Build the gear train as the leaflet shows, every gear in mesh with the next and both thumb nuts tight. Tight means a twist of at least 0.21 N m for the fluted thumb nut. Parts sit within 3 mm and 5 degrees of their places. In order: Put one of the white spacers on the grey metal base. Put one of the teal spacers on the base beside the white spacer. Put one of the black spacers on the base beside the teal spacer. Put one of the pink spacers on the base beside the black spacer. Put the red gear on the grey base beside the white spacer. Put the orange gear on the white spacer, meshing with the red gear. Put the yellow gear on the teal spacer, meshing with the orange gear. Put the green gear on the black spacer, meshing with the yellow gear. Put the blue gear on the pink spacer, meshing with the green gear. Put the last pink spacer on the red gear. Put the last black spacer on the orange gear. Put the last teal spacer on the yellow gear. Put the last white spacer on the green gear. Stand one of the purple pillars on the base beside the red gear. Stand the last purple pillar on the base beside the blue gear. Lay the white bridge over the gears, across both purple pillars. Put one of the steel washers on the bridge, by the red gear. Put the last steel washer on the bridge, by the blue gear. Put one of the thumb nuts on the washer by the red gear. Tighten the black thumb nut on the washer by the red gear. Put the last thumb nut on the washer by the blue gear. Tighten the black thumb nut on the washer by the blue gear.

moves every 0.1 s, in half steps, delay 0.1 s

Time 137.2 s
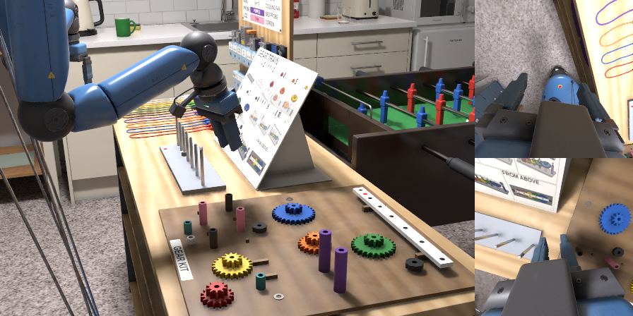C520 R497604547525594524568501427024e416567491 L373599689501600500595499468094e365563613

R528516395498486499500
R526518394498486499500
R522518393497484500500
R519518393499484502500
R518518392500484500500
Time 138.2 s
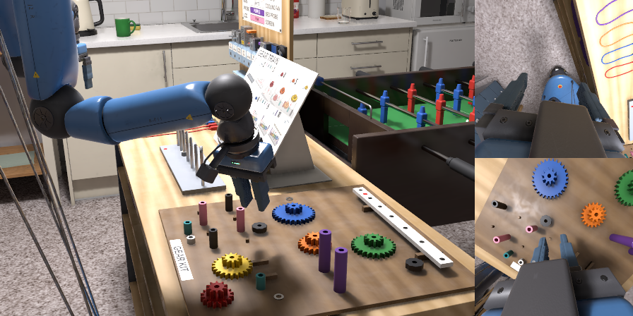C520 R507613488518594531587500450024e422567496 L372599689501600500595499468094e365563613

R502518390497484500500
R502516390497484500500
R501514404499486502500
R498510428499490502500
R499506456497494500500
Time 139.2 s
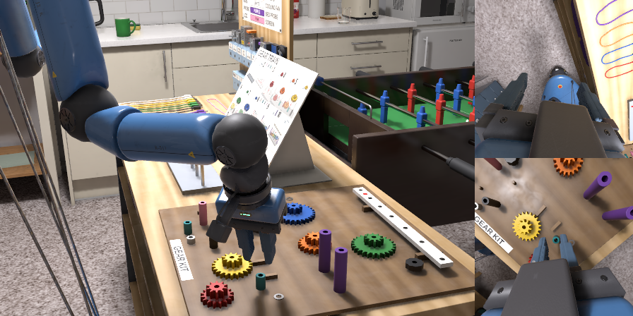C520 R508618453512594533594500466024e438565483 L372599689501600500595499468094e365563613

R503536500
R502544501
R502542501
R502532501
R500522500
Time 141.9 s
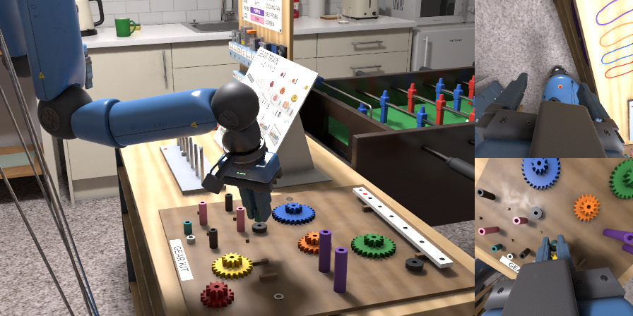C520 R508614490518594528586500448014e421567496 L373599689500600500595500468094e365563613

R489482605503518500500
R486482606501518498500
R482482605500516500500
R479482602502516501500
R478482604503516500500
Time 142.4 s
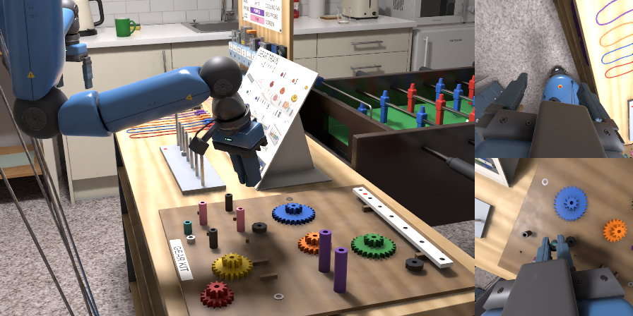C520 R505609516522594525577499436014e413567495 L373599689500600500595500468094e365563613

R476482603503516500500
R472482602503516500500
R469484602500516500500
R467482601500516500500
R466482600502518501500
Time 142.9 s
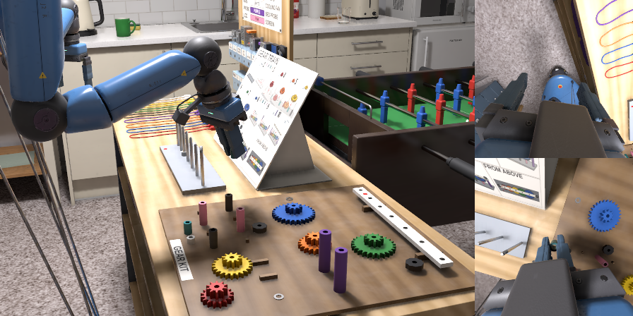C520 R496604547526594521565499424014e417567491 L372599689500600500595500468094e365563613

R461486599502518501500
R457490598500516500500
R454496598500516500500
R452502597502516501500
R449504595502516501500
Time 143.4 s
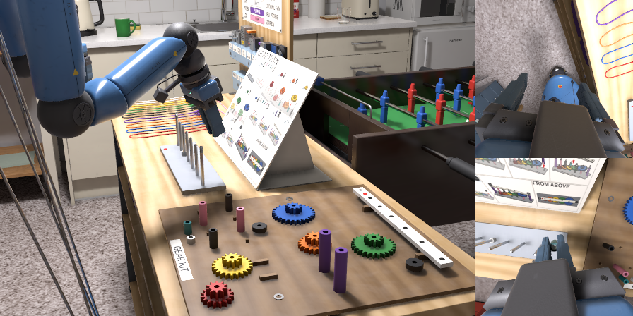C520 R486601572530594517552499415014e424567498 L373599689500600500595500468094e365563613

R448506594502516501500
R445506591500516500500
R445506584500516500500
R456506567502512501500
R469504547502508501500
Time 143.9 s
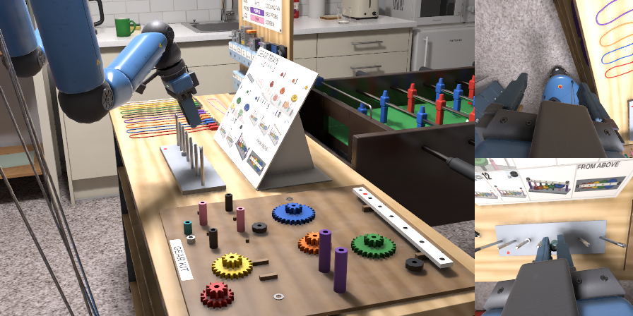C520 R471603597532594512538499408014e429565515 L373599689500600500595500468094e365563613

R484502523
hold
hold
hold
R501514498
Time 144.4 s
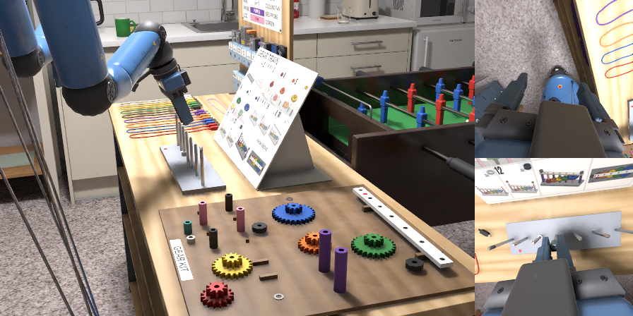C520 R467604603532594512535500406014e429564520 L373599689501600500595500468094e365563613

R501528498
R501532498
R500530500
R500544500
R500562500
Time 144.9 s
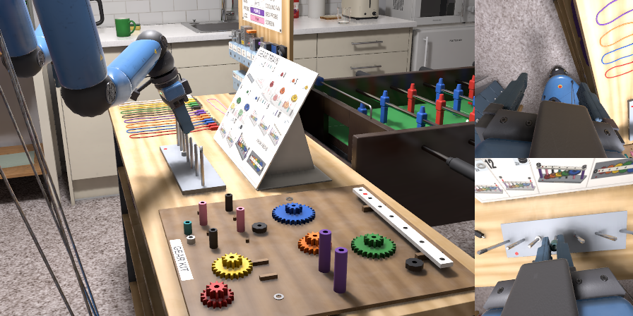C520 R467611603532594512535500406014e429564519 L372599689501600500595499468094e365563613

R501568498
R501566498
R501552498
R501532498
R501514498
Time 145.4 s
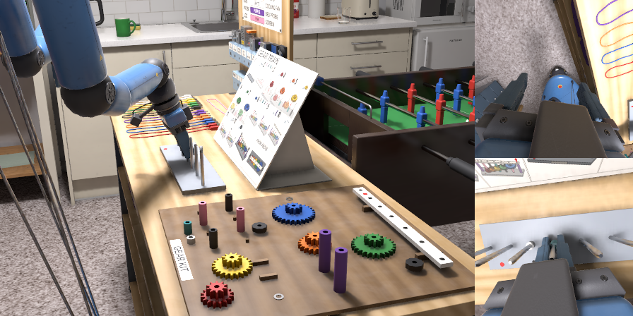C520 R467627603532594512535500406014e429564519 L372599689501600500595499468094e365563613

R501504498
hold
hold
R501502498500502500515
R501502498500502500510
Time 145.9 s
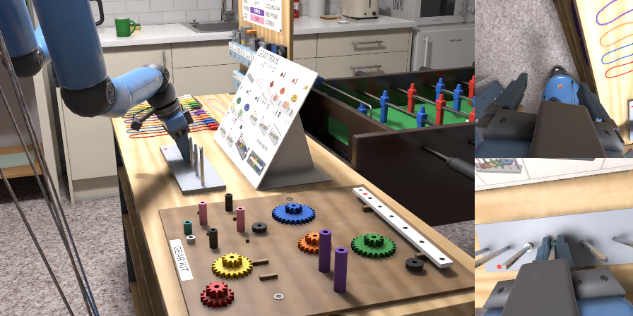C520 R467629603532594512534500406014e429564519 L372599689501600500595499468094e365563613

hold
hold
R500500500
hold
hold
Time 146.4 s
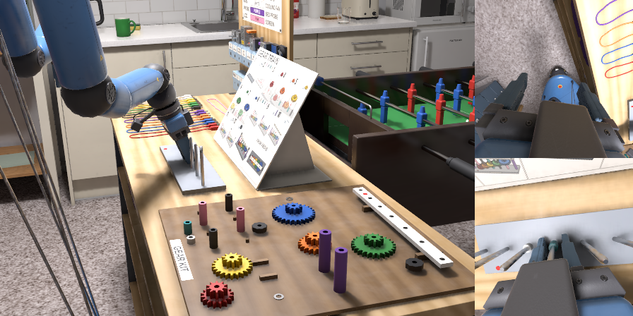C520 R467629603532594512534500406025e429564519 L373599689500600500595500468094e365563613

hold
R500484500
R500460500
R500434500
R500412500
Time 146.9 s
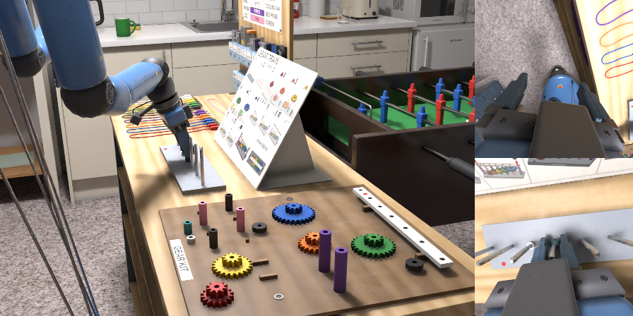C520 R467621603532594512534500406024e428564518 L373599689501600500595500468094e365563613

R501412496
R503432490
R508454476
R515470461
R524480440500498500500
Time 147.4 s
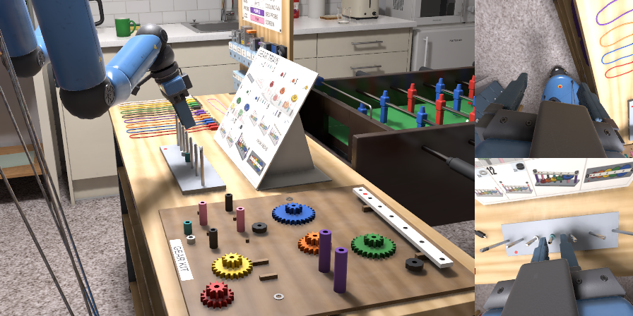C520 R468605599532594512534500406024e428564517 L372599689501600500595499468094e365563613

R531486418
R536488401
R537490397498500499500
R537492397498498499500
R538494398
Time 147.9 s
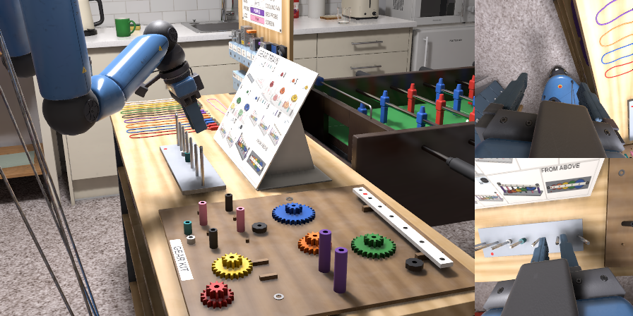C520 R477601575532594513536501407024e425567500 L373599689501600500595499468094e365563613

R538498403
R535506409
R533518412498498499500
R532534413
R532546413
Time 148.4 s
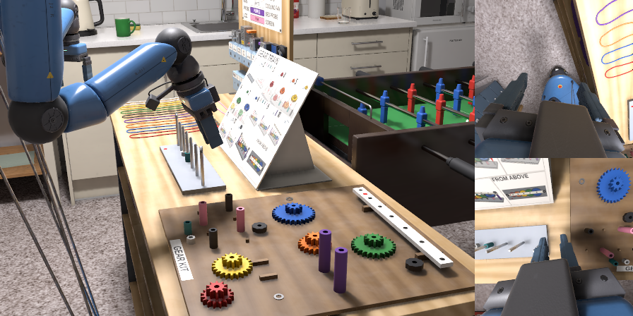C520 R487603549532594513537500407024e415567487 L373599689501600500595499468094e365563613

R532550413500500500500
R529546424
R521534443
R513522464498500499500
hold
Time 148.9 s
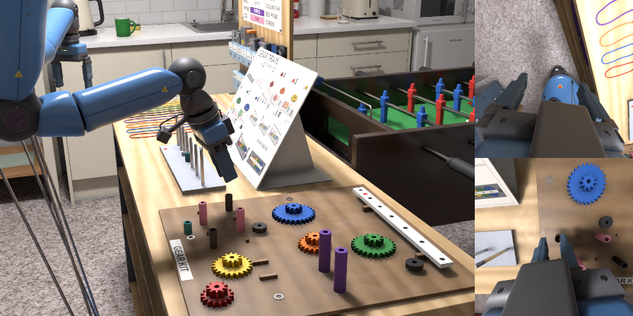C520 R494615529532594513538501407024e404565487 L373599689501600500595499468094e365563613

hold
hold
R502518501
R502536501
R502544501
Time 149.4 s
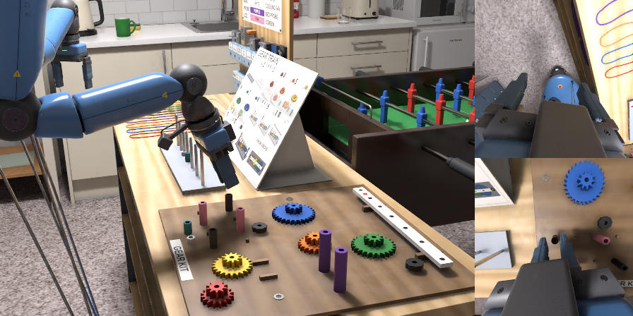C520 R495619529532594513538500407024e404565487 L372599689501600500595499468094e365563613

R502542501
R500534500
R500522500
R500512500
R500506500
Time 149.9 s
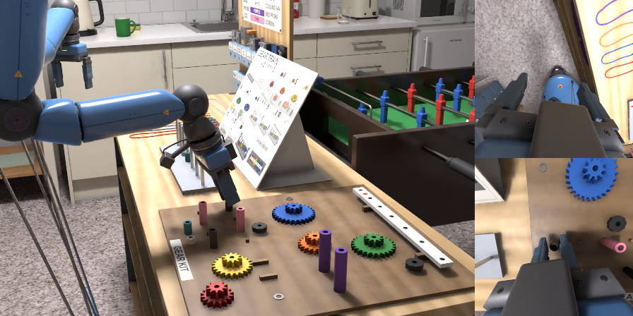C520 R495627529532594513538500407024e404565487 L373599689501600500595500468094e365563613

hold
hold
R500500500500500500475
hold
hold
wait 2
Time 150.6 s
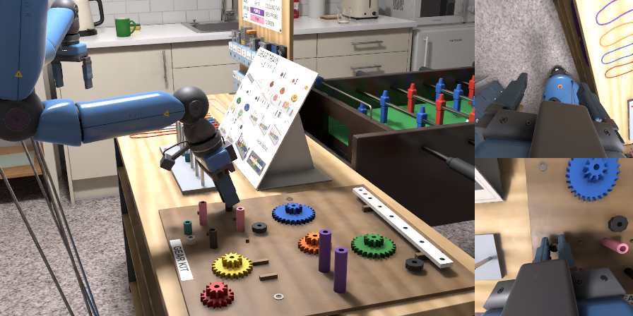C520 R495627529532594513538500407015e405565487 L372599689501600500595500468094e365563613

hold
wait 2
R500476500
R498452503
R494444511
R491446521
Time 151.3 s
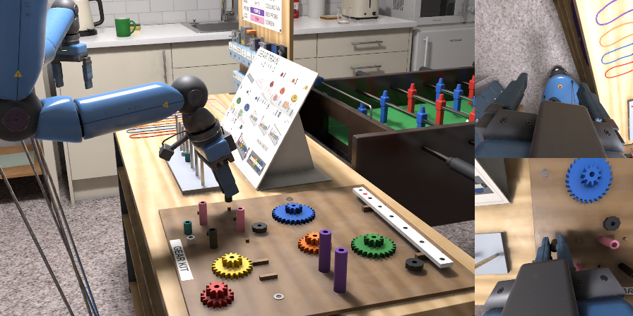C520 R495621530532594513538500407014e404565486 L373599689501600500595500468094e365563613

R485444542
R479442560
R473442570
R470442575502502501500
R470446575
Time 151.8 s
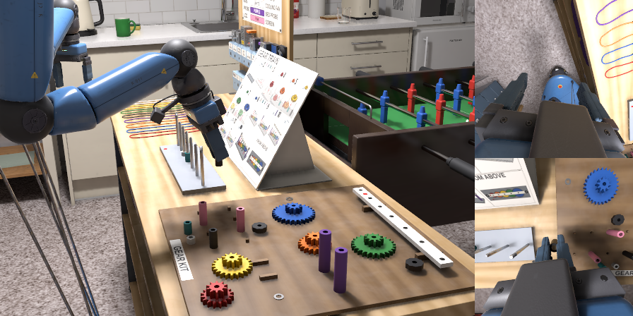C520 R488603546532594513537500407014e412566486 L373599689500600500595500468094e365563613

R471458574
R471474576499502502500
R469488582
R466500590
R464508596
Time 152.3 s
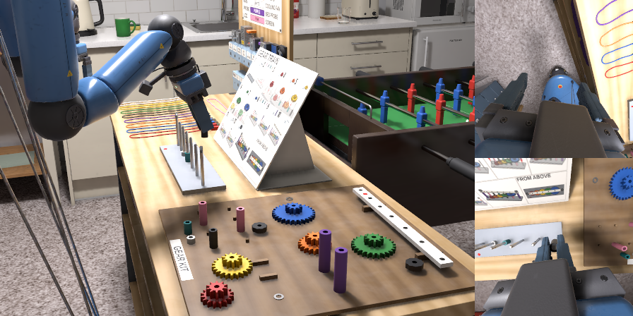C520 R481597565532594511535499406014e421567493 L373599689500600500595500468094e365563613

R464512596502502501500
R464514589
R470514571
R480510548
R492506524
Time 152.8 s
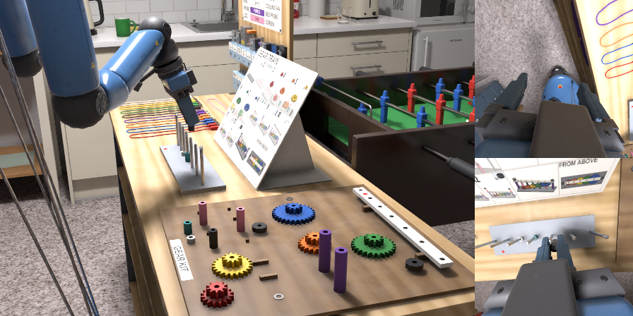C520 R471600588532594511534499406014e427566508 L372599689500600500595500468094e365563613

hold
hold
hold
hold
hold
R500514500
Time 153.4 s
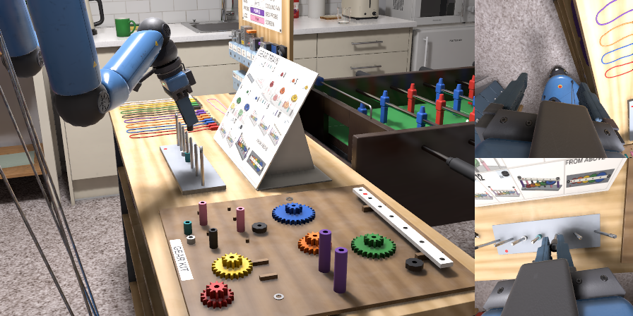C520 R471601590532594512535500406014e427566510 L373599689501600500595500468094e365563613

R500528500
R500530500
R500530500
R500546500
R500562500
